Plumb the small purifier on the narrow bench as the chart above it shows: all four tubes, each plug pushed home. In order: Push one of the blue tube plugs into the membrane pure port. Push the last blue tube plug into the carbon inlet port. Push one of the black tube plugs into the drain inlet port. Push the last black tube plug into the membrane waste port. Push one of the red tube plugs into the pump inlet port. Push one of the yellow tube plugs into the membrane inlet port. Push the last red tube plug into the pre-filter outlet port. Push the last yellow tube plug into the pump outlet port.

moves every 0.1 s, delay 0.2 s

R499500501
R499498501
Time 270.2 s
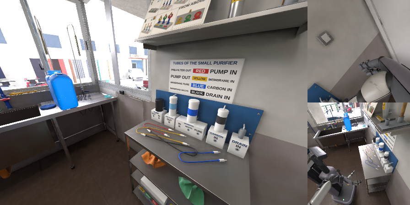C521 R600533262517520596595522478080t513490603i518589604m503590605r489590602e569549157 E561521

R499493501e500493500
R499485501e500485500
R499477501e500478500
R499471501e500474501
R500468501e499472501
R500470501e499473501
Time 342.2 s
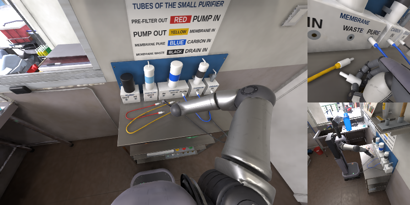C552 R536653354475593528574499567002t514527590i516547591m505536559r492534554e575561297 E492552

Rm500500497r500500498
Rt503518490r500500498
hold
Ri504483489m500500498r500500498
hold
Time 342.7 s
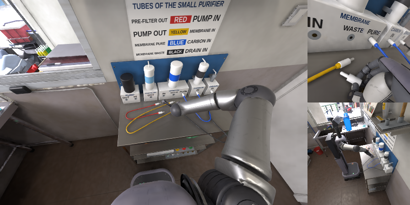C552 R536653354475593528574499567002t514528590i516547591m505536556r492534551e575561297 E492552

R499501499
Rm500501498r500501498
hold
hold
R499496499500501500500
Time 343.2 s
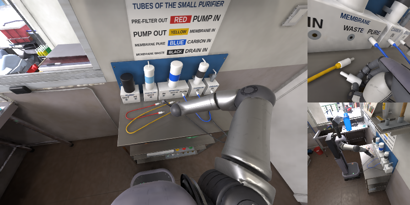C552 R536653354475593528574499567002t515528590i515547591m505537554r492535549e575561297 E492552

R499490499500502500500r500501499
R500479500500505500500
R501471500499509500500t502514493i503486492m500501499r500501499
R502469500499515499500t501510496i502490495r500501499
R503473501499519499500t501509497i502491496
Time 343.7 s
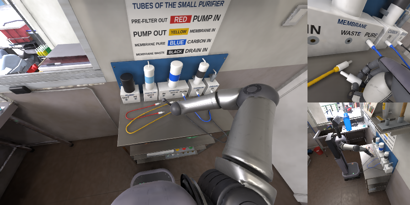C552 R536647353477593529578500563002t515528590i515547591m505538553r492536547e576558296 E492552

R504482502500522499500t501510496i502490495
R505490504500523500500t501509496i501491495
R505497507501524500500
R504502511501523500500
R502509518502520500500
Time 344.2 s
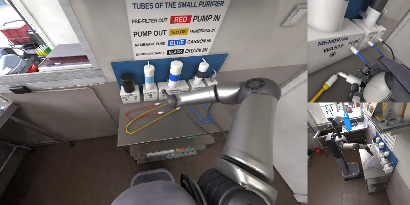C552 R538640355486593534592500538003t514527591i516548592m505538552r492537546e572555297 E492552

R500513523502515501500
R499513521501509501500t502510495i502490494
R498509516501505500500t502512494i502488493
R498504508t502514493i503487491
Rt502509496i502490494
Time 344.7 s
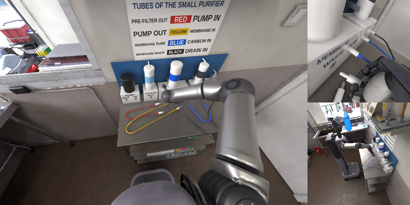C552 R539645364494592538599500514003t514527590i516548592m505538552r492537546e563560303 E492552

hold
Ri500491495
hold
hold
R500498500500502500500
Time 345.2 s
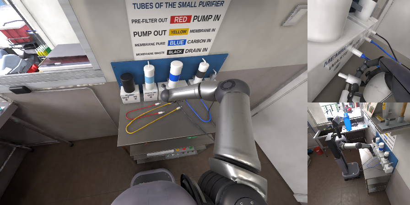C552 R539645365495592539599500513003t514527590i516547592m505538552r492537546e562561304 E492552

R500497501500504500500
R500496501500507500500
R499496501500509500500
R499496501500508500500
R499497501500506500500
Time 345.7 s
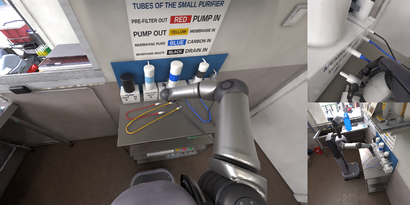C552 R540645365497592539600500508003t515527590i515547592m505538552r492537546e561561304 E492552

hold
hold
hold
hold
hold
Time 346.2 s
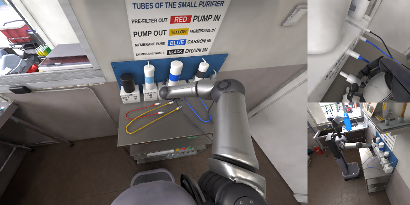C552 R540644366499592539600500501003t515527590i515547592m505538552r492537546e559562305 E492552

R497498500
R495497501
R494497503
R495498505
R497499505
R498499504
hold
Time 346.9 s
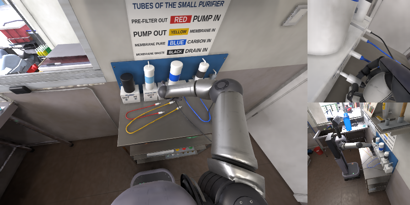C552 R538643367500592539600500501003t515527590i515547592m505538552r492537546e558562305 E492552

hold
hold
R500499503500498500500
R500499505500496500500
R499499508
R498499509t503511495i502489494
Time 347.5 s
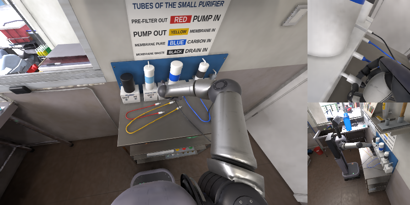C552 R538643369499592539600500503003t514527590i515548592m505538552r492537546e557562306 E492552

R497499509500501500500t504513494i503488492
R496499508500502500500t503515493i502486491
R495498508500502500500t504516492i502484489
R495498509500502500500t505518491i504483489
R494498509500502500500t506518490i504482488
